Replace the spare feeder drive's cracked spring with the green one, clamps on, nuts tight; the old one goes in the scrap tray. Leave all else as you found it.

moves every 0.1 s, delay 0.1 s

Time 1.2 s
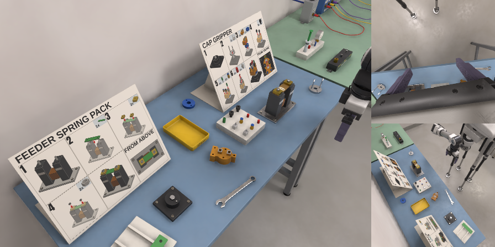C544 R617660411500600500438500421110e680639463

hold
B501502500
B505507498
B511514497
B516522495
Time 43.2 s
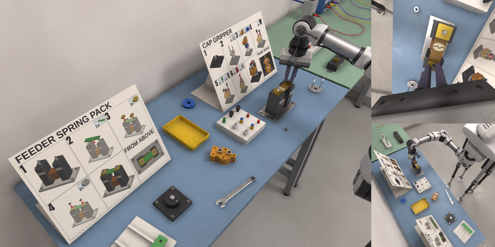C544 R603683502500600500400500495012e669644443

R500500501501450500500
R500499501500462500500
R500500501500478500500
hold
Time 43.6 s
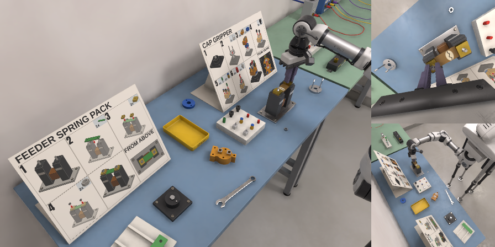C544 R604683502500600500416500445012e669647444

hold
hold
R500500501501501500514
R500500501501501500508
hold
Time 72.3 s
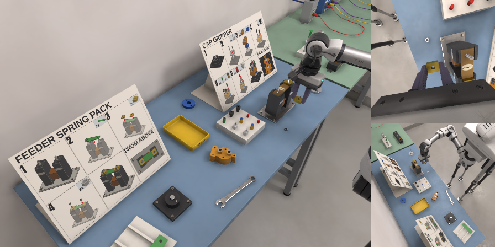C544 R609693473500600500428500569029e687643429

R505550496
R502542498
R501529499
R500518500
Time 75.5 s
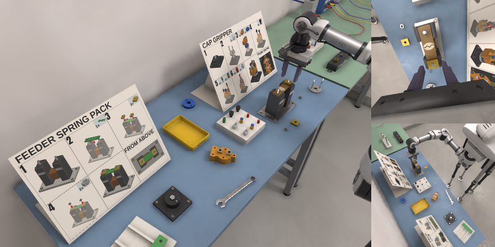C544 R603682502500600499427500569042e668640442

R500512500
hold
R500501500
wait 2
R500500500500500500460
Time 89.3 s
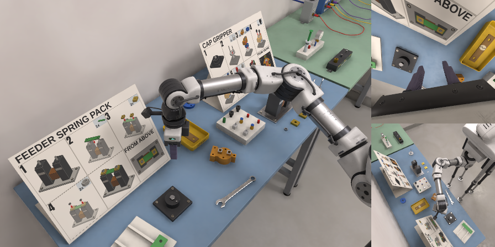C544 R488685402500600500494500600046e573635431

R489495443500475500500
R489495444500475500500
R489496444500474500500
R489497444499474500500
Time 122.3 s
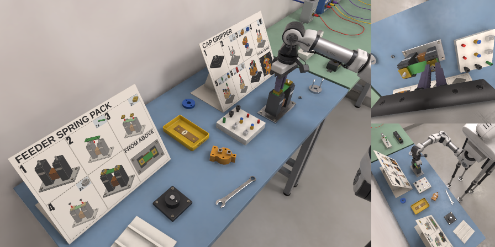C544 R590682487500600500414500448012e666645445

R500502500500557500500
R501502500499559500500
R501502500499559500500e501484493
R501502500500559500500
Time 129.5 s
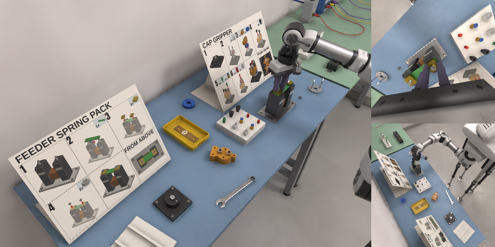C544 R590682487500600500408500461020e667646445

hold
hold
hold
R500500500500510500500
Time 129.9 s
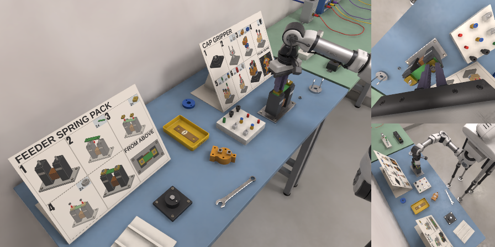C544 R590682487500600500408500461012e667646445

R500500500500527500500e501490496
R500500500500544500500
R500500500500554500500
R500500500500558500500
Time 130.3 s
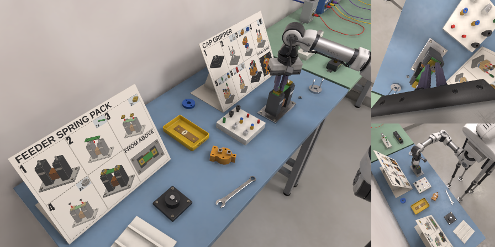C544 R590682487500600500403500523012e667642444

R501500500500559500500
R501500500500559500500
R501500500499560500500
R501500500499560500500e499489496
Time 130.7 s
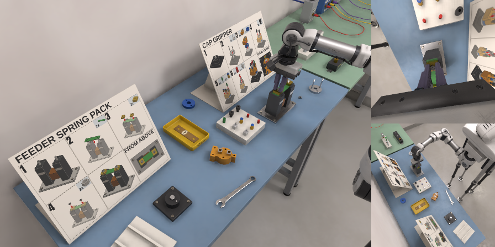C544 R589682487500600500442500581012e667636441

R501500500499560500500e500496499
R501500499500560499500
R501500499500560499500e500502501
R501500499499560499500
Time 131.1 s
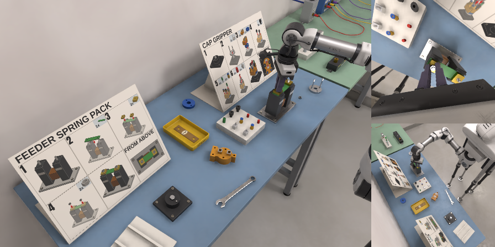C544 R589682487500600501521499598012e667634441

R501500499499559500500e500505502
R501500499499560500500e501501500
R501500499499560500500e501502500
R501500498499560500500e501501500
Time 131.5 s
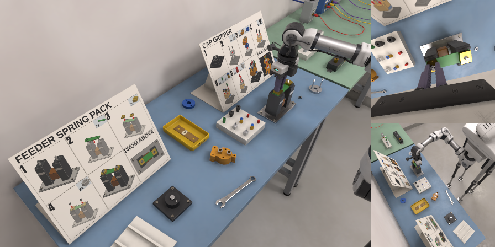C544 R590682488499600500591500540012e667635441

R501500498499559500500e500499499
R501500498499559500500e501503501
R501500498499560499500
R500500498499560499500e499499500
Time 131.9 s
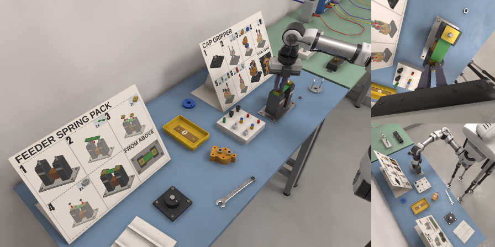C544 R590682488500600501592500460012e667634441

R500500498499560500500e500502501
R500500498499559500500
R500500498499559500500e500502501
R500500499499557500500
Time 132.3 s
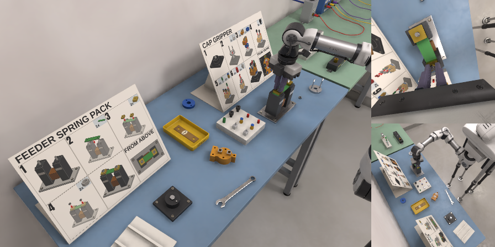C544 R590683487500600501532501405012e667634440

R500500499499553500500e499496499
R500500499499539500500
R500500499500520500500
hold
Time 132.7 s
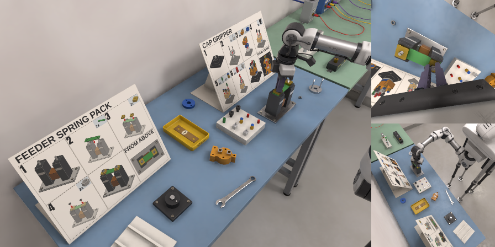C544 R590683487500600501488501401012e666632440

hold
hold
R500500499499500500514
R500500499499500500508
hold
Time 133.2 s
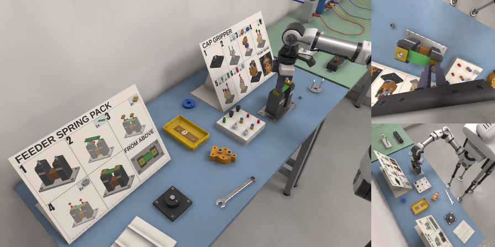C544 R590683487500600500487500401012e666632440

R500500499500499500500
hold
hold
hold
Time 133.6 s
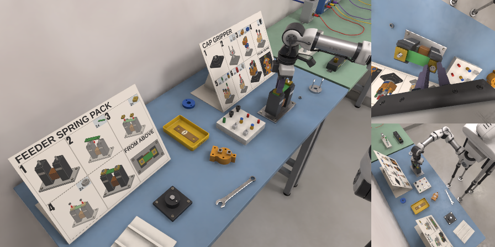C544 R590683487500600500488500401020e666632440

hold
R500500500500490500500
R500500500500472500500
R499500500500456500500
R500500500500446500500
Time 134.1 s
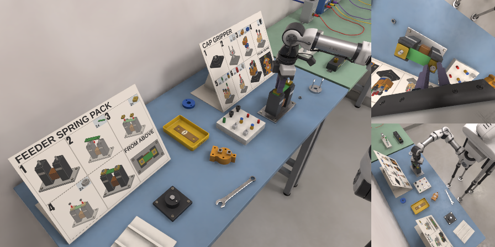C544 R590683487500600500512500401020e667635441

R500500500500442500500
R500500500500441500500
R499500500501440500500
R500500500501440500500
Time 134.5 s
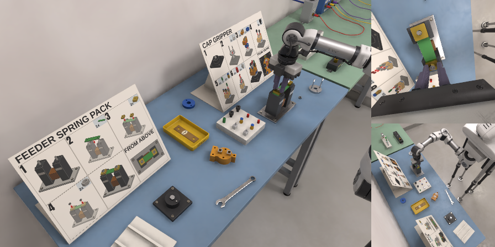C544 R590682487500600500585500448020e667640443

R500500500500440500500e500518506
R500500500500440500500e500507502
R500501501500440500500e500501500
R501500500500441500500
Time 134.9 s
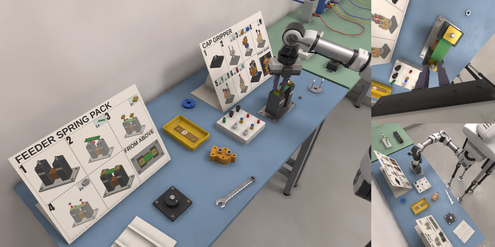C544 R590683487500600500596500529020e667644444

R500500500500441500500e500499500
R500500500500440500500e500497499
R500500500501440500500
R500500500500440500500e501499499
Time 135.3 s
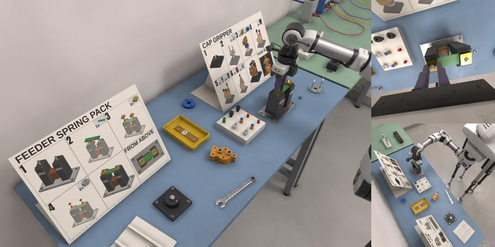C544 R590683487500600500544500590020e667644445

R500500500500440500500e500497499
R500500500500440500500
R500500500500440500500e500500500
R500500500500440500500e500497499
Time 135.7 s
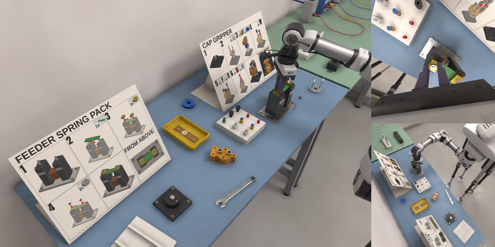C544 R590683487500600500463500593020e667644445

R500500500500441500500
R500500500500441500500e500500500
R500500500500440500500e500497499
R500500500500440500500
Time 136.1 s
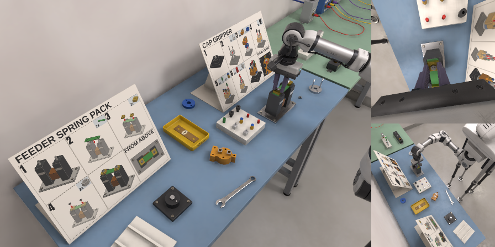C544 R590683487500600500406500535020e667643444

R500500500500443500500e500500500
R500500501500447500500e500496499
R500500500500461500500
R500500500500480500500
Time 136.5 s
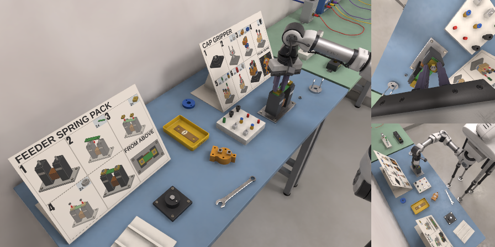C544 R590683487500600500405500470020e667644444

R500500500500494500500
hold
hold
R500500500500500500480
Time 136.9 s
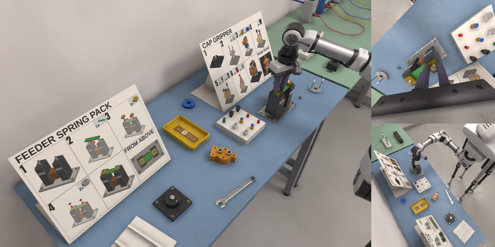C544 R590683487500600500408500461020e667644444

hold
hold
hold
hold
hold
